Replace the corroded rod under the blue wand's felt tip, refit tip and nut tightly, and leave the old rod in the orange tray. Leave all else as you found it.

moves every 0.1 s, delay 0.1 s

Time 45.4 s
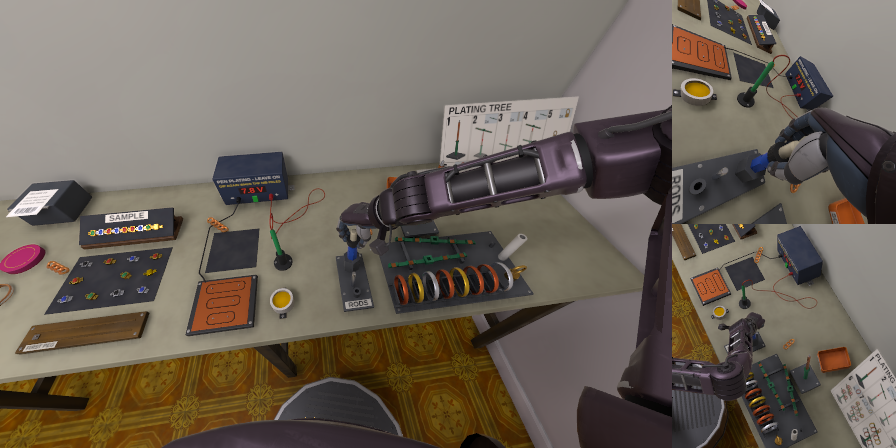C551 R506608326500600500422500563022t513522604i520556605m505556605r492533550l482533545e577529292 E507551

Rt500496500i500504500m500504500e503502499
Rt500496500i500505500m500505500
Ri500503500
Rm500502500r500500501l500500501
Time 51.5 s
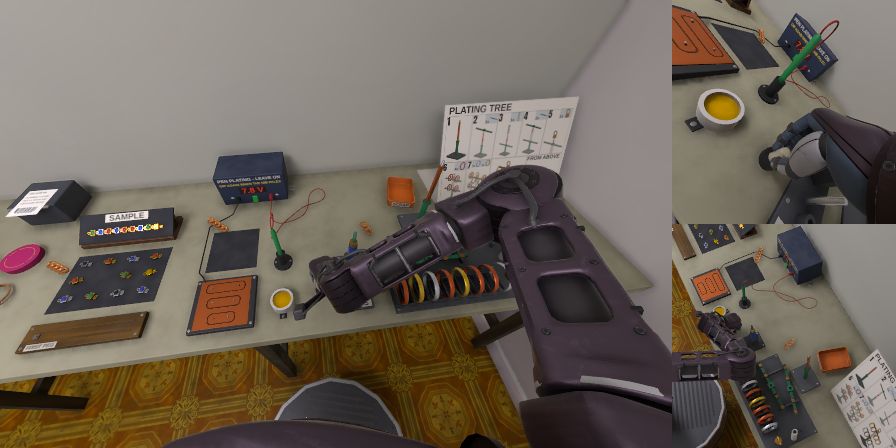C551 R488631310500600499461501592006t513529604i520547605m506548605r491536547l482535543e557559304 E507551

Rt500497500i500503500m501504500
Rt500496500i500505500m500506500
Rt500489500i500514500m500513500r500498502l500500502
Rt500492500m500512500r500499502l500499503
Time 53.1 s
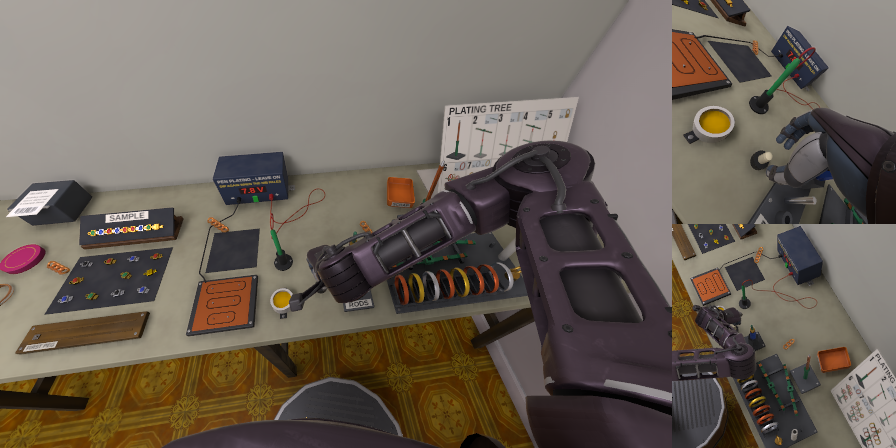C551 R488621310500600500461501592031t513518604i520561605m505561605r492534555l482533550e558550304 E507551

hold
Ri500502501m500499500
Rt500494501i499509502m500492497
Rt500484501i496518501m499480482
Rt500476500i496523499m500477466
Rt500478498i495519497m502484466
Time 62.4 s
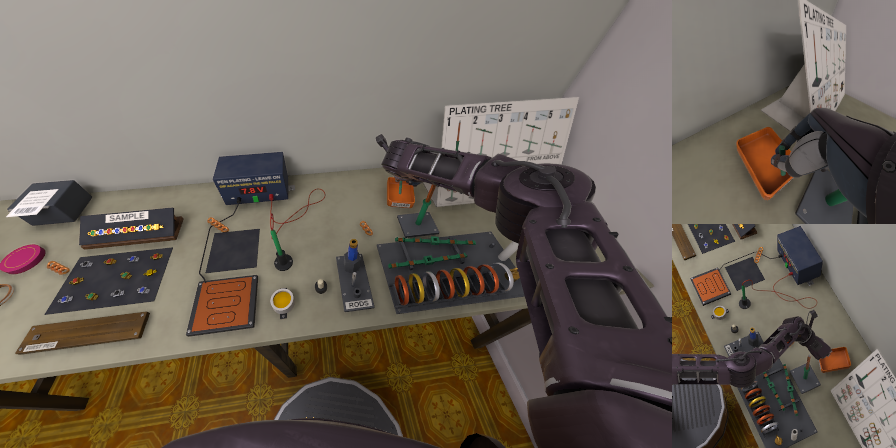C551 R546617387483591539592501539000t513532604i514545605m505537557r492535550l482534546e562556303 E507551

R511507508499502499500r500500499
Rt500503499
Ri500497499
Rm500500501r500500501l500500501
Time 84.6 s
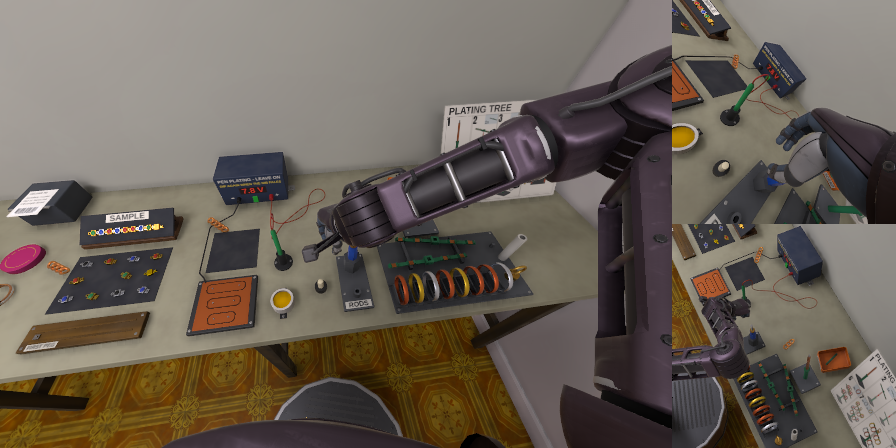C551 R493600317500600500460500592027t513520604i520559605m505559605r491534556l482533551e565524297 E507551

R488549491e479542516
R493548494e486539512
R495538496e491537507
R496527497e501534504
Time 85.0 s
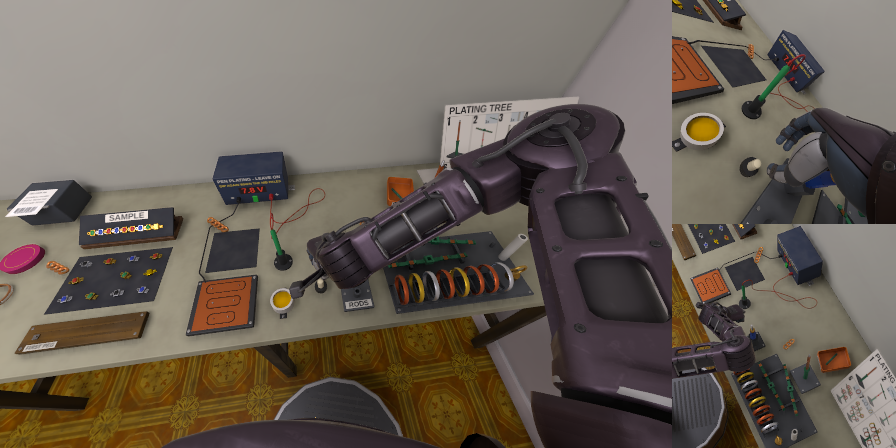C551 R488619313500600500460500592027t513520604i520559605m505559605r491534556l482533551e556540304 E507551

R498515498e503527502
R499506499
hold
R499500500
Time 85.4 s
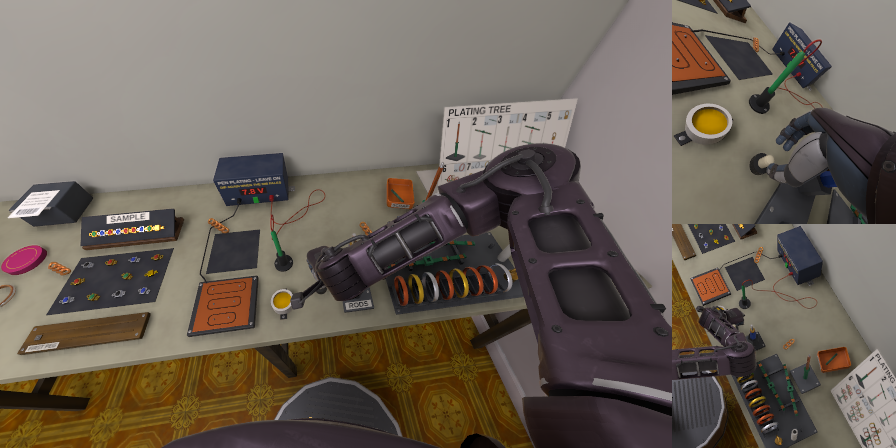C551 R487626313500600500460500592027t513520604i520559605m505559605r491534556l482533551e556551305 E507551

hold
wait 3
R500504499
R500509499
R500515499500501500500
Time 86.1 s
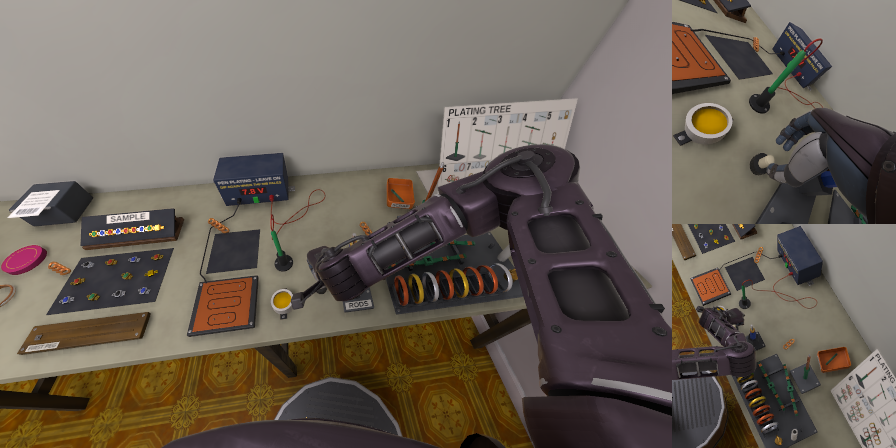C551 R488627313500600500460500592027t513520604i520559605m505559605r491534556l482533551e556551305 E507551

R499518499
R499516498
R499513498t500504500i500496500m500496500
hold
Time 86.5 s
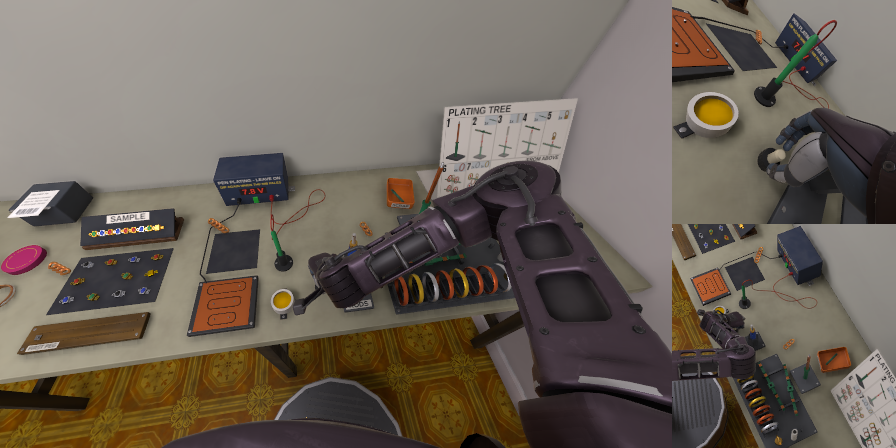C551 R488632312500600500461500592027t513520604i520559605m505559605r491534556l482533551e556557305 E507551

Ri500496500m500495500
Rt500503500i500495500m500495500
Rt500503500m500496500
Ri500495500m500495500
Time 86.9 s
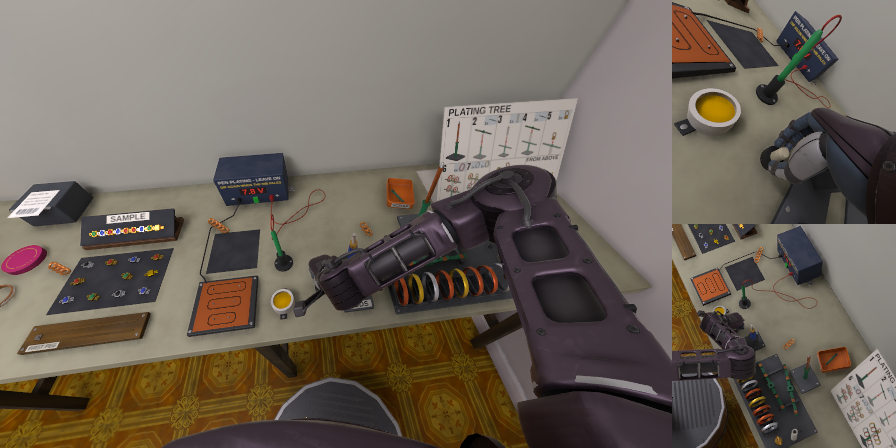C551 R488634312500600500461500592016t513524604i520553605m505552605r491534556l482533551e556559305 E507551

Rt500503500i500495500m500495500
Rt500503500i500495500m500495500
R500499500t499504500i500495500m500495500
R500493500t499500500i500498500m500499500
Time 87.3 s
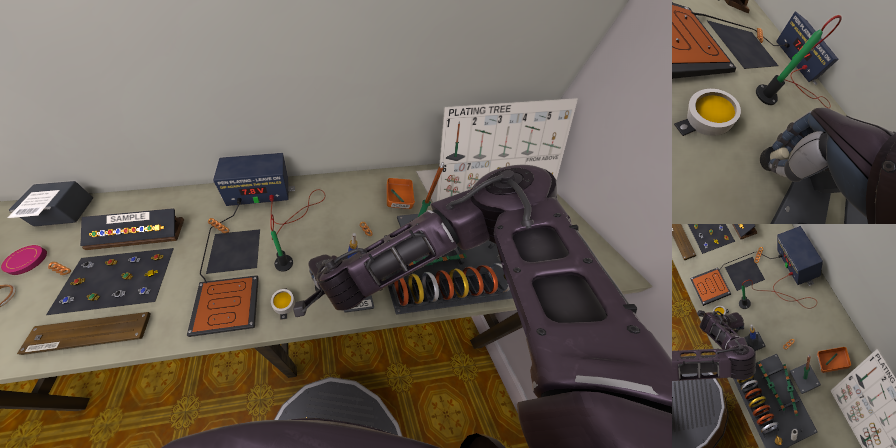C551 R488634312500600500461500592009t513526604i520548606m505547606r491534556l482533551e556559305 E507551

R500484499t500507498i499497499m500497498r500500499l500500499e501485501
R500471500t502515495i498495497m500494496r500500497l501500498
R501460501t502519493i498493496m500492495
R503450503501500501500t502517494l501500498e512457495
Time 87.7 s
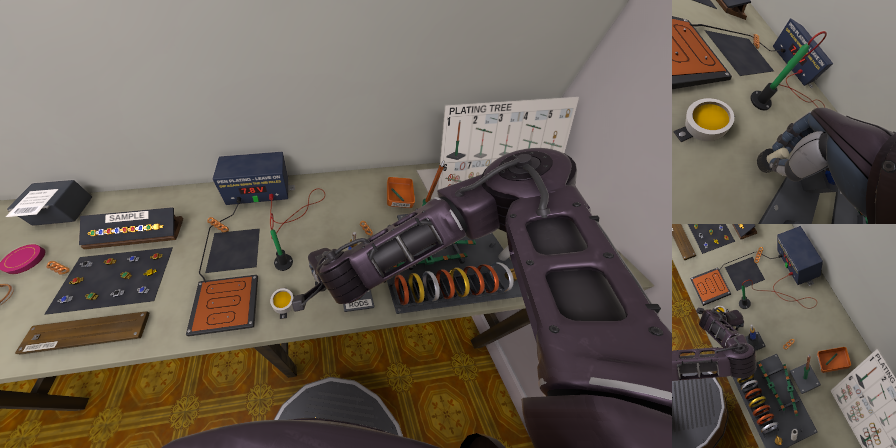C551 R488625313500600500461500592006t513528604i519547605m505546605r491534554l482533549e557553305 E507551

R506445504t502517494i499491497m499492496r500500498l501500498
R508442505501500501500r500500498
R510444506501500502500r500500498l500500498
R516453511501500502500e527465479
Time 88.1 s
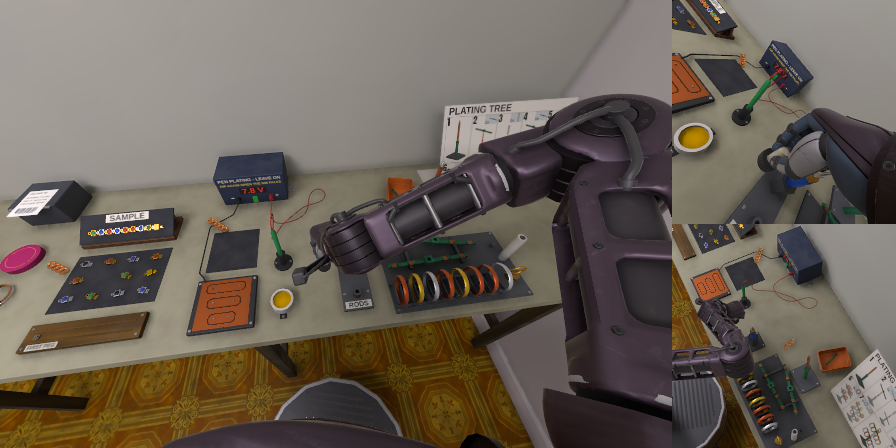C551 R491604315498600501461498592004t514530604i520546605m505546605r492534552l483533547e562536302 E507551

R523464517501500502500r500500498l500500498e531474477
R529479521501500501500e533487478
R531491522501500501500e532499481
R525499518501500501500t501515495r500501498l500501498e524503486
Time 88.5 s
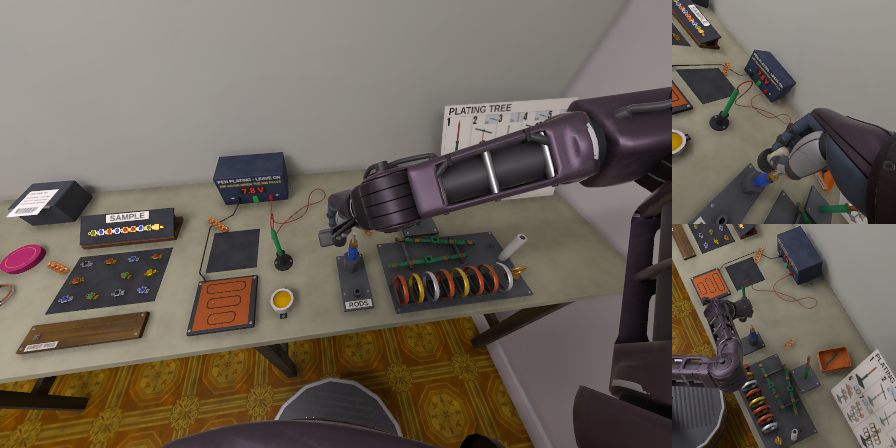C551 R500592321496600503461496592004t514530604i520546605m505546604r492534550l482533545e574526293 E507551

R518500514
R508501507
R502500502
Rr500501499l500501499
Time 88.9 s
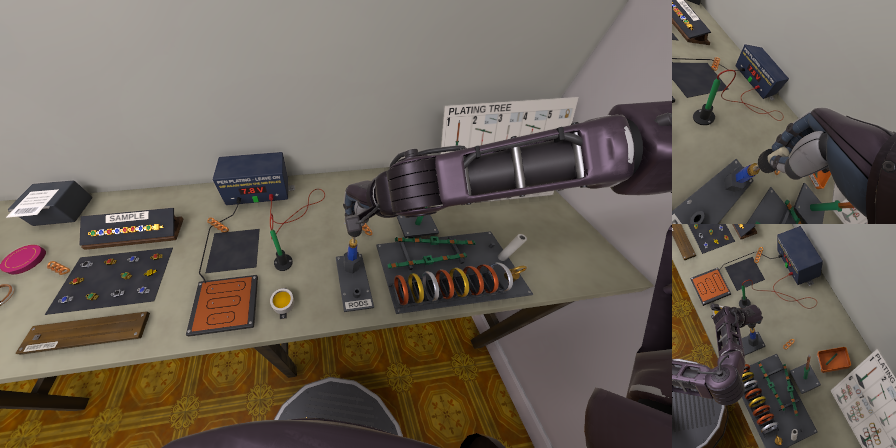C551 R506592326495600503461495592004t514530604i520546605m505546605r492534548l482534543e581526289 E507551

hold
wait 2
R498502500
R498504500
R498505500
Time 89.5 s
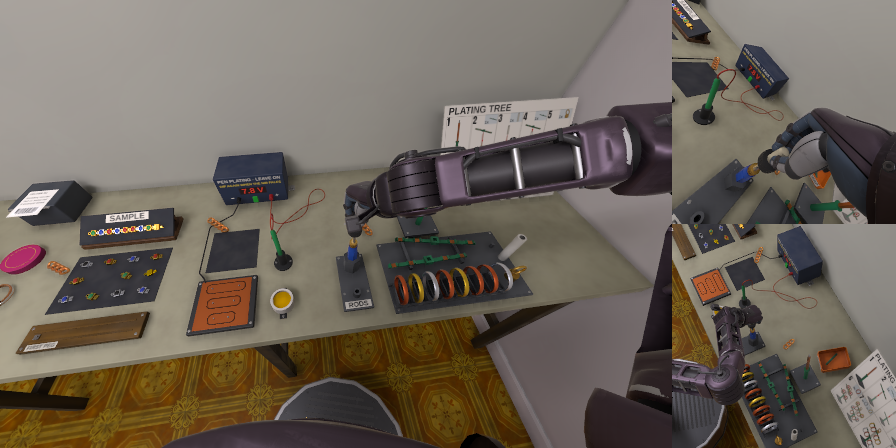C551 R506592326495600504461495592004t514530604i520546605m505546605r492535547l482535542e581527289 E507551

R499506499
R499506499
R499505499
R499504499
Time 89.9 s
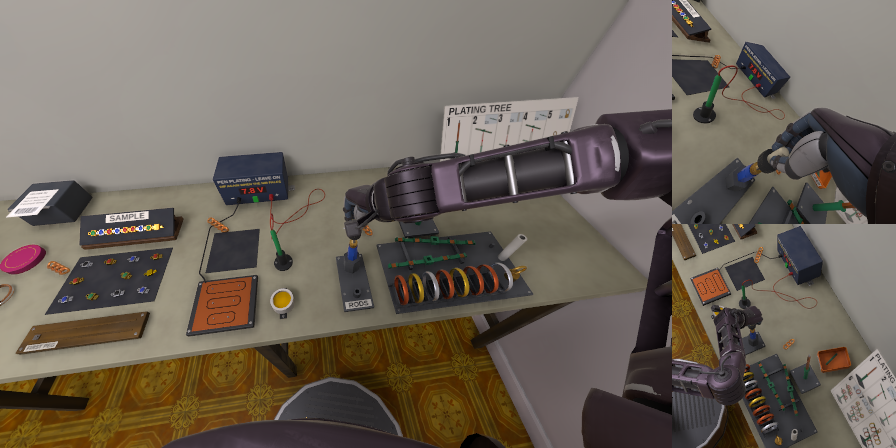C551 R506594326495600504461495592004t514530604i520546605m505546605r492535547l482535542e581529290 E507551

R499504499
R499504499
R499504500
R499505500
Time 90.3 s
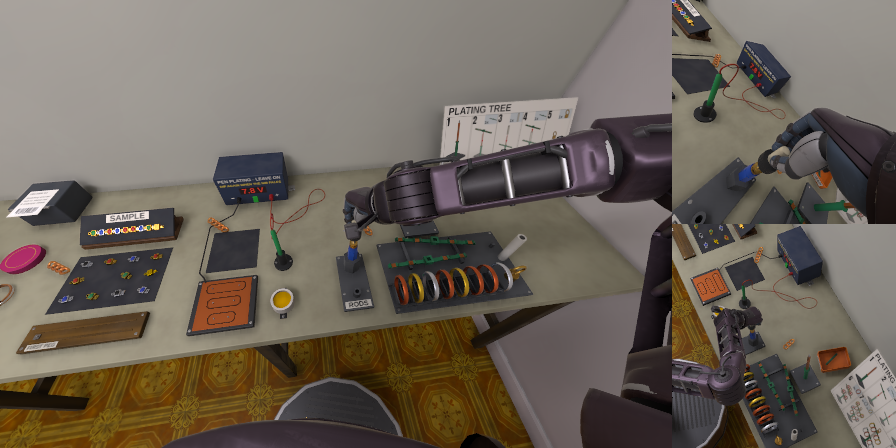C551 R506596326495600504461494592003t514530604i520546605m505546604r492535547l482535542e581530290 E507551

R499506500
R499507499
R500508499t500514494m500493497r499501500
R500507499
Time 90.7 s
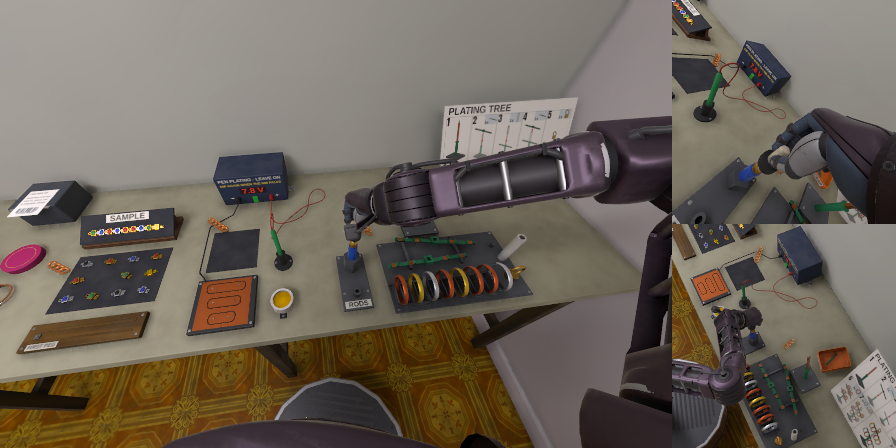C551 R506597326495600504461494592004t514530604i521546605m505546605r492535547l482535542e580530291 E507551

R500507500
R499507499
R499508499
R499508499
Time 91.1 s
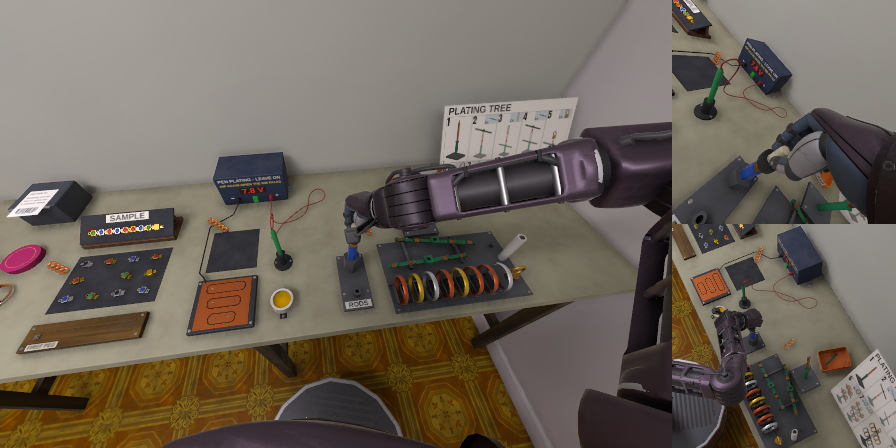C551 R506598326495600504461494592005t514529604i521546605m506546605r491536547l482535542e581532291 E507551

R499509500
R499509500
R499509499
R499509499
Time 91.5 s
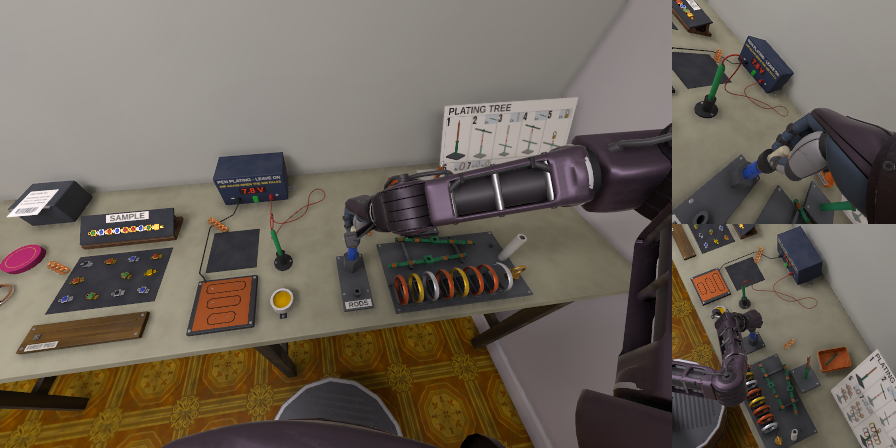C551 R506601326495600504461495592005t514529604i521546605m506547605r491536547l482535542e580534292 E507551

R499509499
R499509500
R499509498m499490496
R499509498
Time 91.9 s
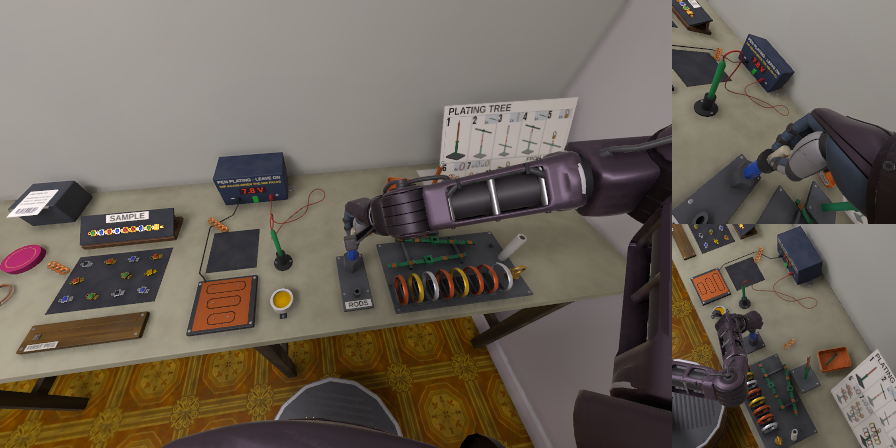C551 R506603327495600504461494592005t513529604i521546605m506548605r491536547l482535542e580536292 E507551

hold
hold
hold
hold
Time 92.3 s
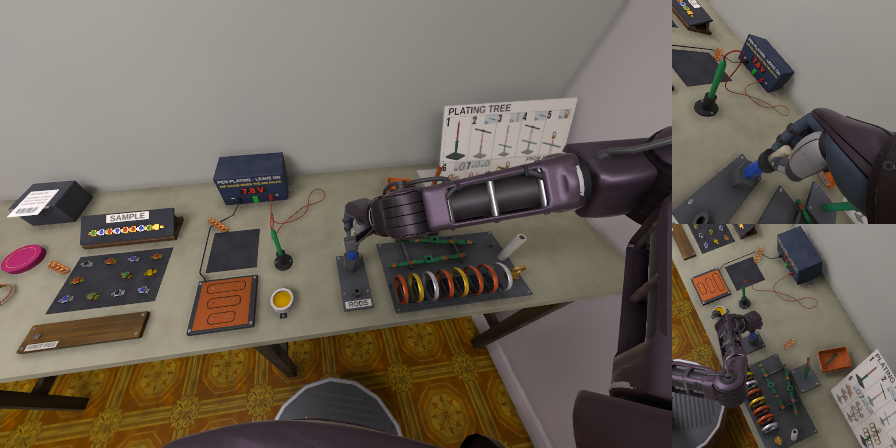C551 R506603327495600505461494592005t512529603i521546605m505548606r491536547l482535542e580536293 E507551

hold
hold
Rt503515495m499489495
hold
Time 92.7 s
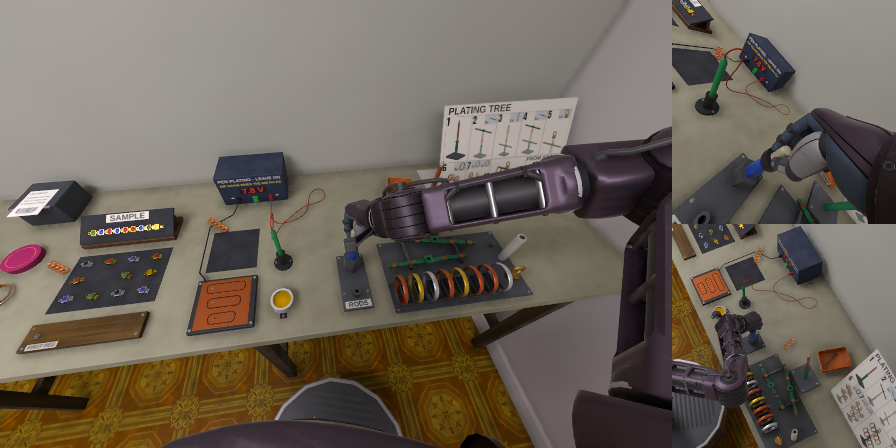C551 R506604326495600504461494592005t512529603i521546605m505548606r491536547l482535542e580537293 E507551

hold
R499501500t502514495m500492496
R499498500t501506498i499497498m501496498
R499497500t500499500i500501500m500501500
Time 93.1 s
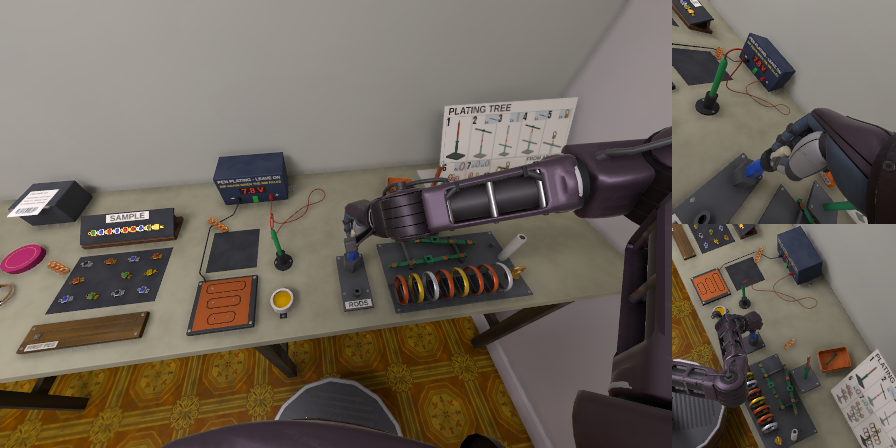C551 R506604326495600504461494592005t513529604i521546605m503546605r491536547l482535542e580537293 E507551

Rt500498500i500502500m500503500
Rt500496500i500504500m499505500
Rt500487500i501515500m500515500r500500501l500499502
R499500499500498500500t500486501i499517500m501515500r500500503e500496499
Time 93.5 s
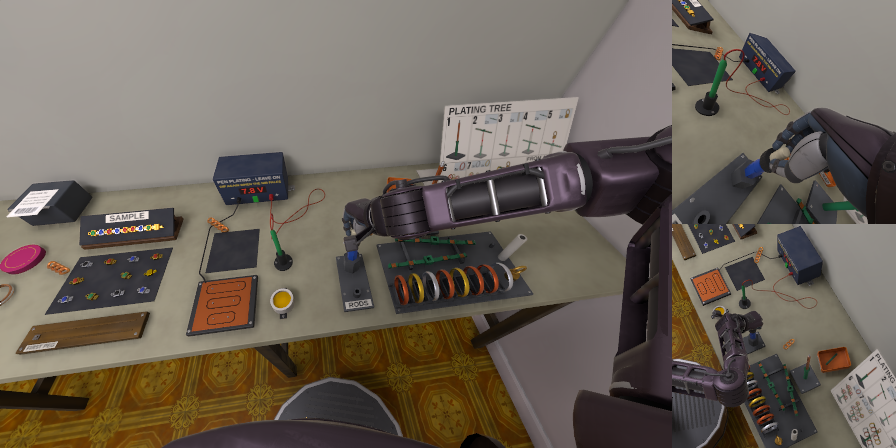C551 R506603326495600504461495592013t513525604i521550605m503551605r491536547l482535542e580536292 E507551

R499501499500495499500t500492500i499512500r500499503l501499505
R499503500500491499500r500498506l501499503
R499505500500488498500m501501500
R499505500500485498500l500500501
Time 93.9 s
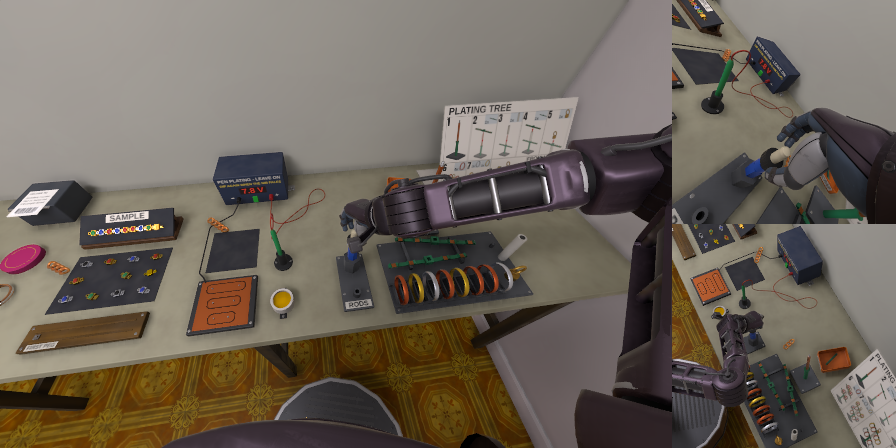C551 R506603326495600503456495589037t513515604i520564605m504564605r491535551l482533547e581535292 E507551

R499505500499483498500r500500502l500500501
R499506499499482498500l500500501
R499506500499482498500l500500501
R498505500499483498500l500500501
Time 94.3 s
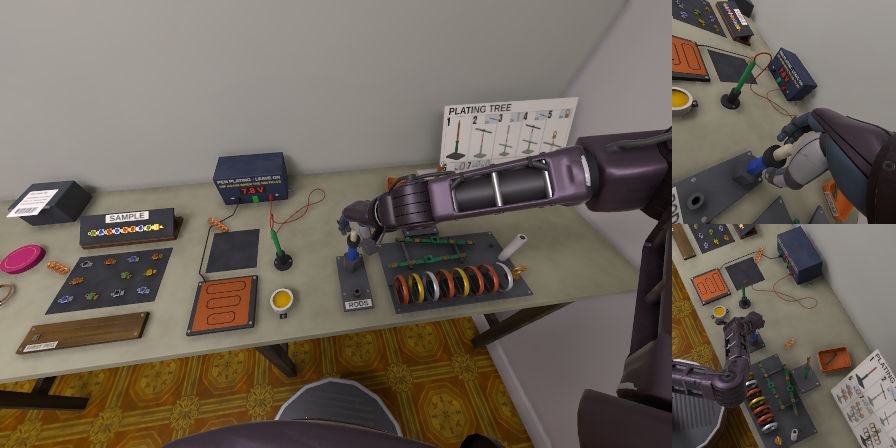C551 R507606326498600501435498576037t513515604i520564605m505564605r491534555l482533548e581533291 E507551

R499504500500486498500l501500501
R499503499500490499500l501500501e499497500
R499502499t500504501i500495500m500495500l501500501
R499502499499511499500l500500501
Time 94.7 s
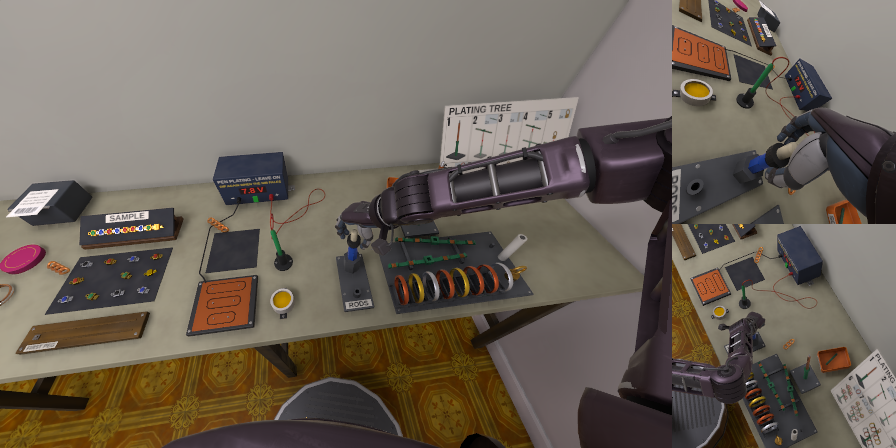C551 R507608326500600501423499563037t513515604i520564605m505564605r491534555l482533549e580531291 E507551

R499501499499528499500t500504500m500495500
R499501499500546499500t500505500i500496500m500495500
R499500500501556500500t500505500i500496500m500495500e482520516
R498499500501561500500i500496500m500495500e461500522
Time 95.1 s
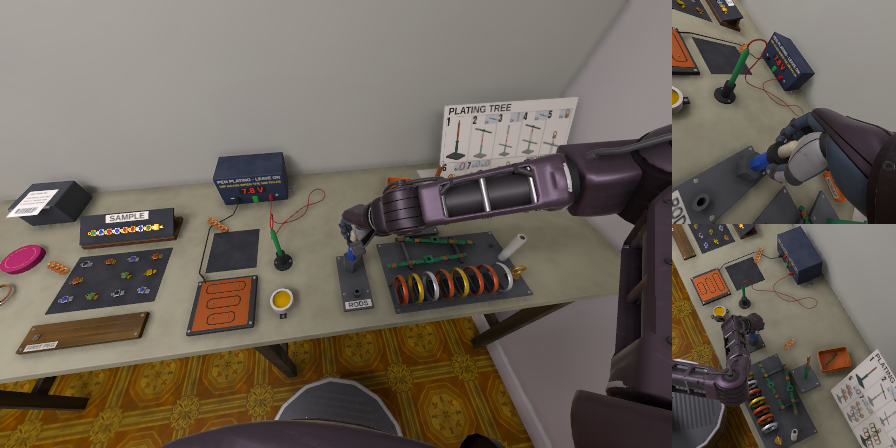C551 R507608326501600499455501589025t513520605i520558605m505558606r491534555l482533550e579537293 E507551

R497500499500562500500t500501499i499500500m500499499e441476523
R498500499500562499500t500508498i499498499m500497498r500500499e427460518
R499500499500562498500t502514496i499495498m500493497r500500497l501500498e422459510
R500499499501562498500t502517495i499492498m500491497e426466502
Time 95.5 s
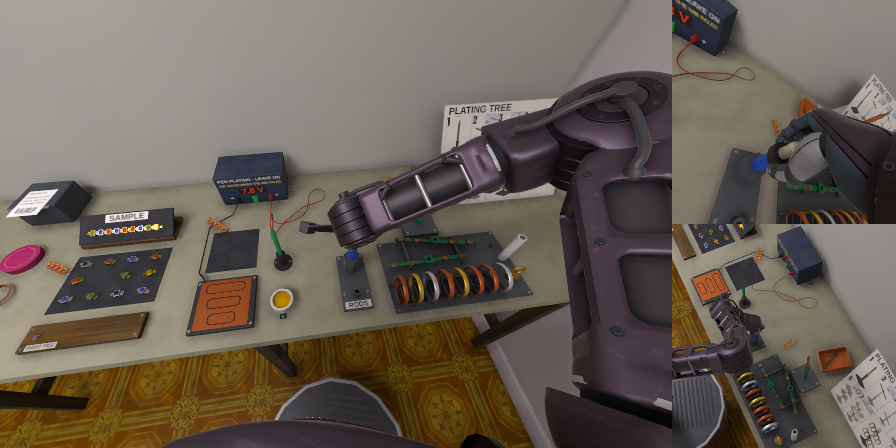C551 R506608326499600499536501593023t512521604i520557605m505557605r491534555l482533550e560531301 E507551

R500499500501562499500e438480499
R500499500500562499500t502515496r500500498l501500498e448489497
R499499499500560499500r500500498e456496497
R499499499500554499500r500500498l500500498e463498496
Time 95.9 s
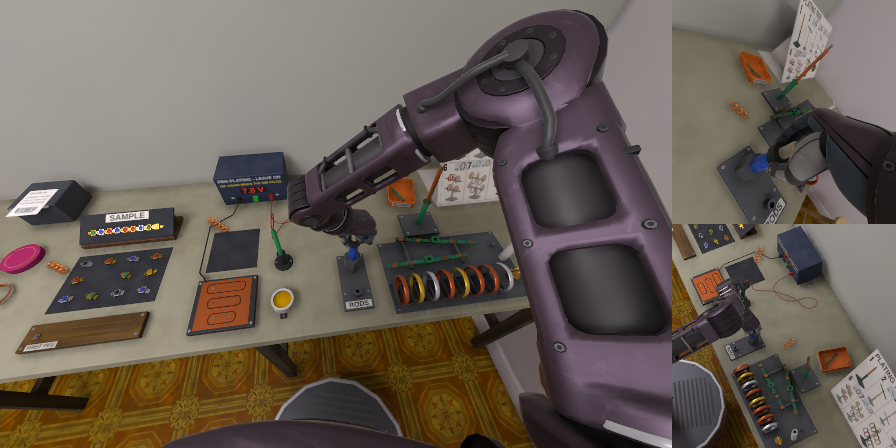C551 R507608326500600499593500536022t513522604i520556605m506556605r491534552l483533547e536522301 E507551

R499499499500543500500r500500498l500500498e473499496
R499499499500526501500
Rr500501498l500501498
hold
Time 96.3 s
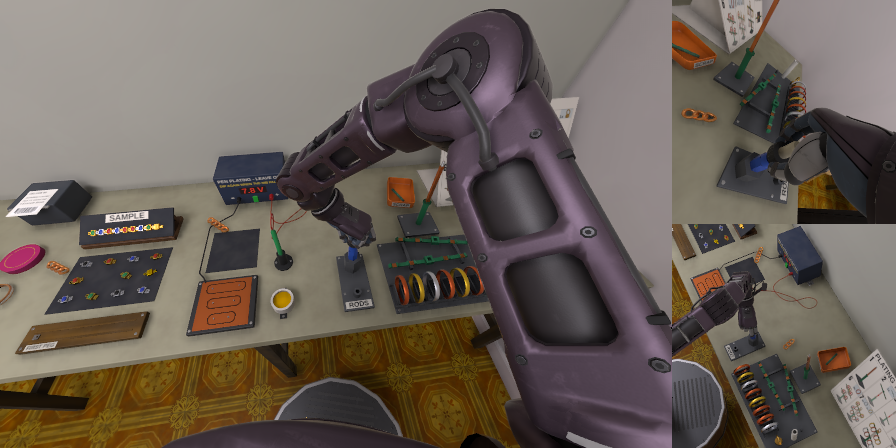C551 R507608326500600500599500488022t513522604i520556605m506556605r492534550l482533545e525522300 E507551

hold
Rr500501498l500501499
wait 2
R500499499
hold
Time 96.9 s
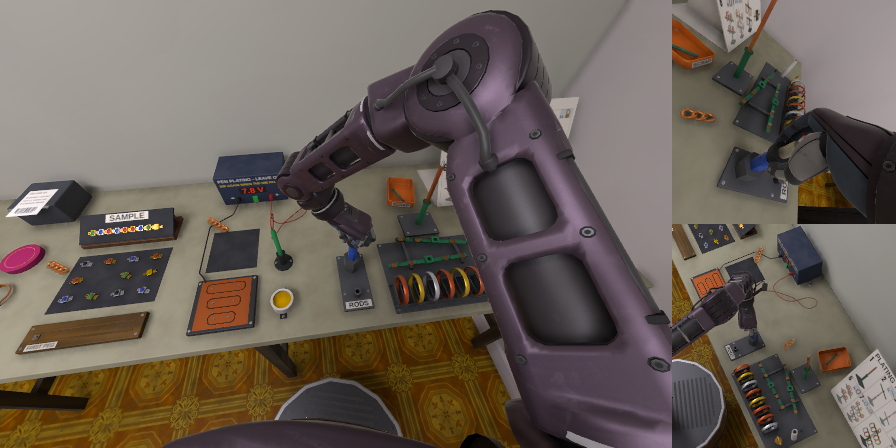C551 R507608326500600500599500486022t513522604i520556605m506556605r492535547l482535543e525522300 E507551

hold
Rt501514496i500494498m499492497r500501500
R500499498500498499500t500506499i500497500m500496499
R500499498500486499500t500499500i500501500m500501500r500499500e505497500
R500499499500470500500t500497500i499503500m500503500r500499500e515497501
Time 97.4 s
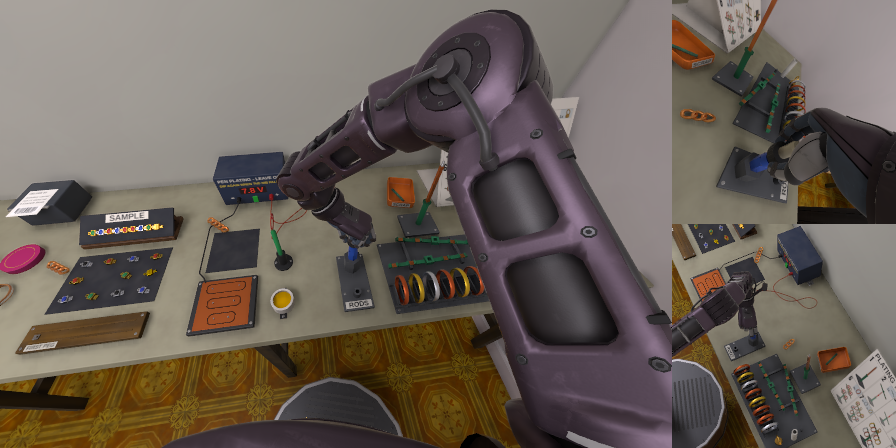C551 R507608326500600499599500487022t513522604i520556605m505556605r492536547l482535543e525522300 E507551

R500499499500455500500t500496500i499505500m500505500e528500503
R500499499500445500500i500504500e538503504
R499499499500440500500i500502500
R499500500501439501500r500499502l500499503e532488495
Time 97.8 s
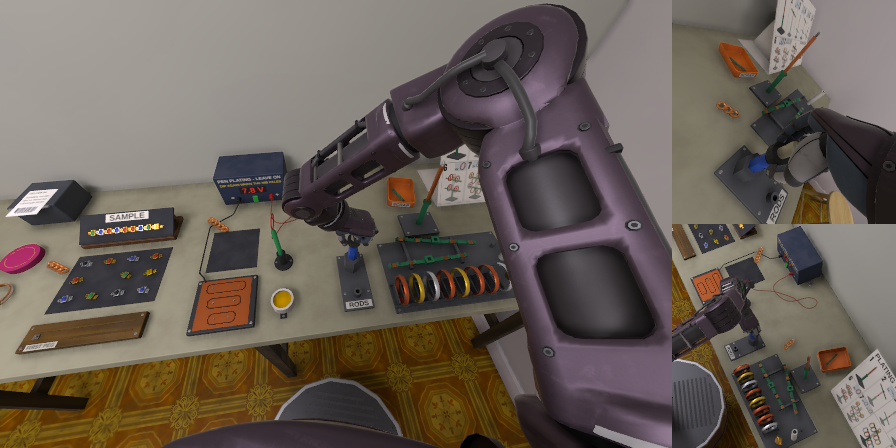C551 R507608326501600499592500540031t513518604i519561605m505561606r492535547l482535543e534522301 E507551

R499500499500438501500m500501500r500499505e539491493
R499500498500438500500t499499500i500501500l501498503e557508495
R500499499500439500500l501499504e568519493
R500499501500439501500r500500502e567520488
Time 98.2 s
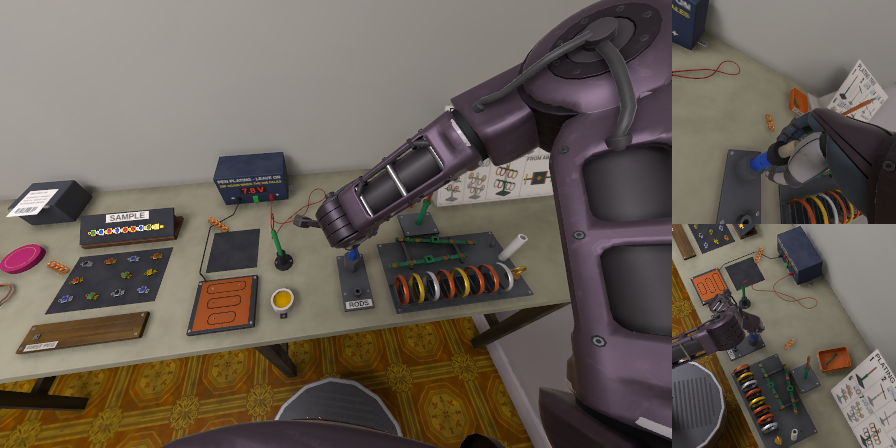C551 R507608326501600499531501595032t513517604i519562605m506562606r492534551l482533546e551520299 E507551

R500499501500439501500e561519483
R500500500501440501500r500500502l500500501e551519482
R500500500501447501500l500500501e535513485
R499500501500460501500t500505500i500496500m500494500r500500502e518506491
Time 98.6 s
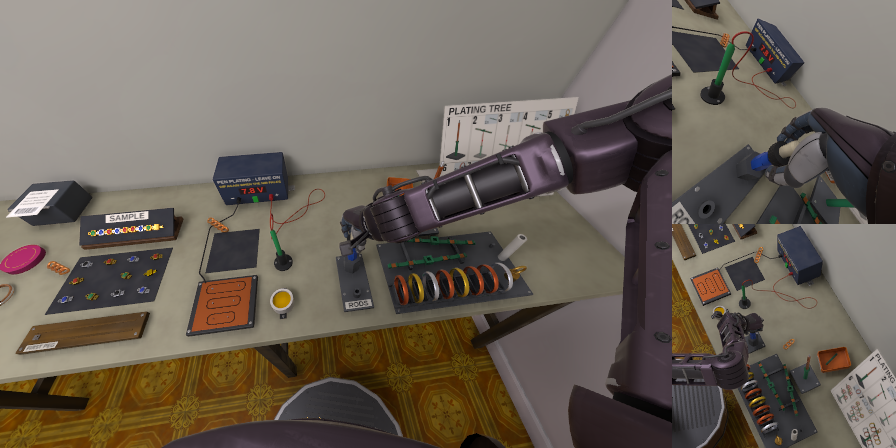C551 R507608326501600499460501592034t512516604i520562605m506563606r492534553l482533549e574528294 E507551

R498500501500489500500
R498499501500519500500t500505500i500495500m500494500
R499500500500544500500t500504500i500495500m500499499
R500499501501556500500t500499500e483519516
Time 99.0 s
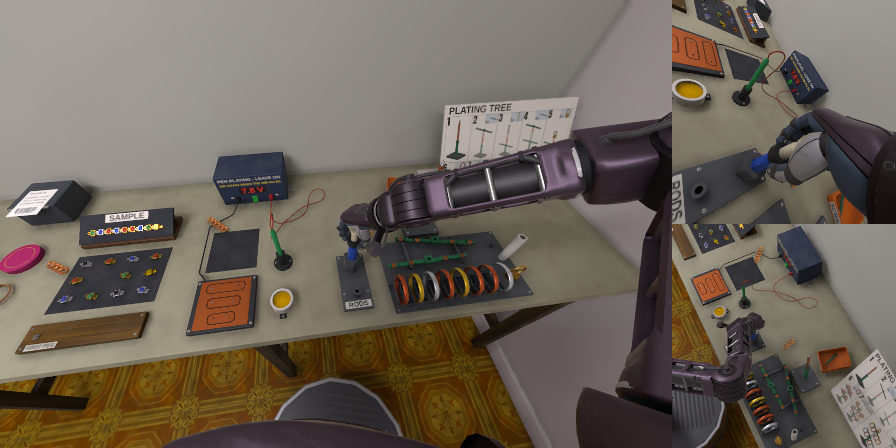C551 R507608326501600499433501574025t512520604i519558605m506558606r492534555l482533550e579532292 E507551

R499499500501561500500t500501500i501500500m500497499e463505522
R498500500501562499500t501507498i500498499m500494498r500500499e443482523
R498500499500562499500t502514497i499495499m499492498r500500497l500500498e429466518
R499500499500562499500t502517495i499492498m499491497l501500498e423459509
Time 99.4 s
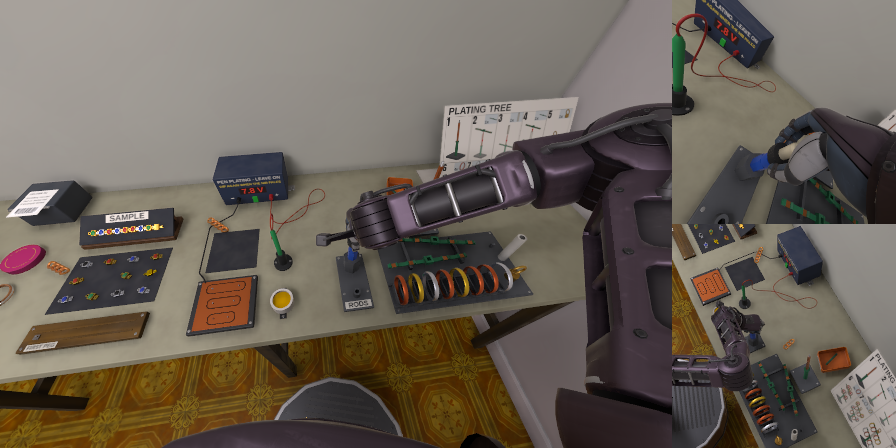C551 R506608326499600499505501600024t512521605i520557605m506557605r492534555l482533550e567535299 E507551

R500499499500562499500e427466502
R500499500500563499500i499492498m500490497r500500498l501500498e439481499
R500499500500562499500t500515496r500500498e449492498
R500499499500560499500r500500498l500500498e457496497
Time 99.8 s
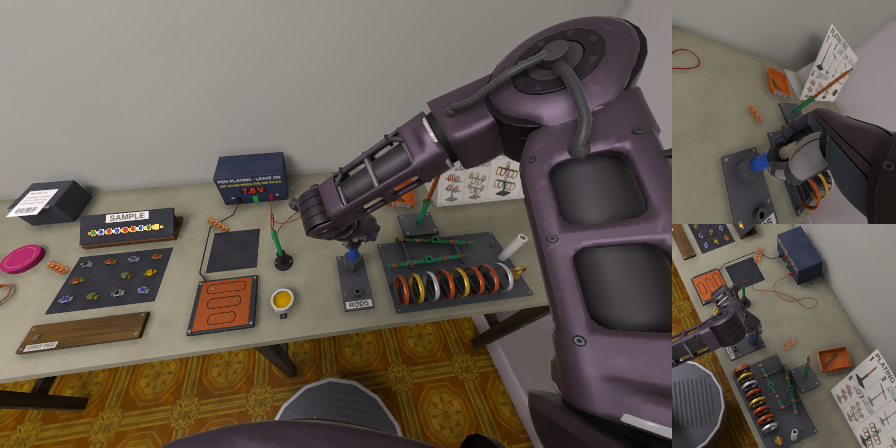C551 R507609326500600499578501562021t513523604i520556605m505557605r492534552l483533548e540523302 E507551

R500499499500553499500r500500498l500500498e464497496
R499499499500543500500t500512497i499495499m500493498e473499496
R499499498500526500500t500504499i500499499m500498499r500500501l500500501
R500499498500509500500t501499500i500501500m500501500
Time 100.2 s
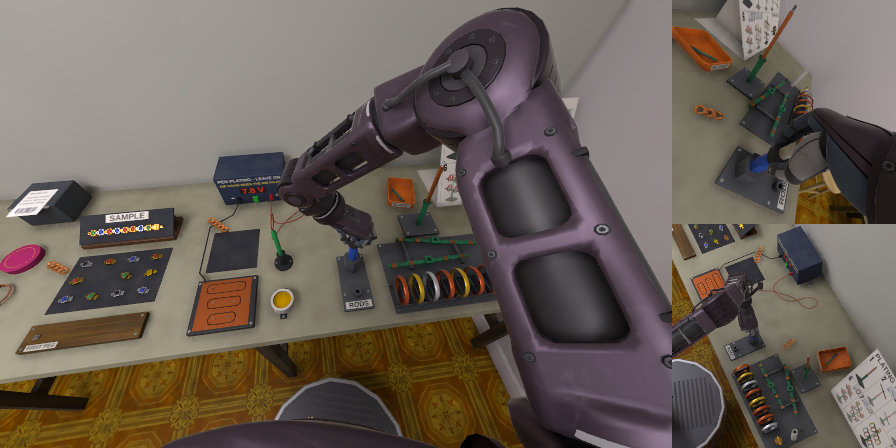C551 R507608326500600500600500495021t512522604i520555605m505557606r492534550l483533545e526521300 E507551

R500499498500487500500t501497500i500503500m500503500e506499501
R500499498500469500500t501495500i500505500m500505500e516498502
R500499499500453500500t500495500i500506500r500500502l500500501e528499503
R500500499500444500500t500497500i500504500e538503504
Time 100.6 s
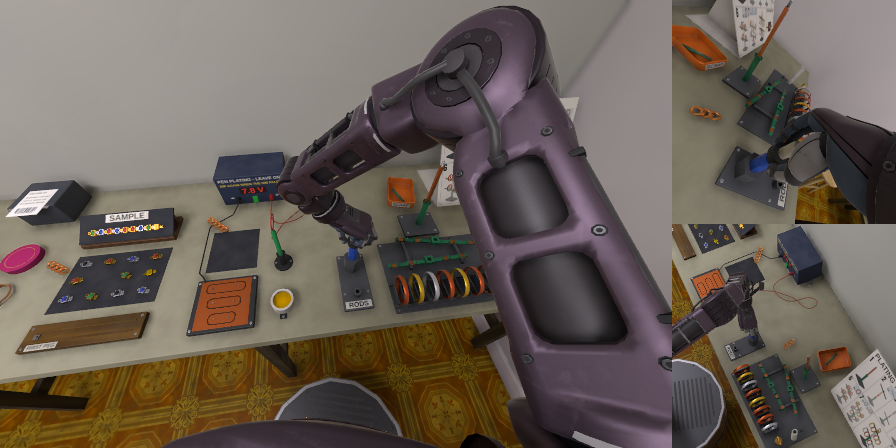C551 R507608326500600500600500504028t513519604i520558605m506560606r492534551l482533547e527521300 E507551

R499500500500440500500l500500501
R499499500500439500500r500500502l500500501e532488495
R499499499500438500500l500500501e539491493
R499499498500438501500l500500501e557508495
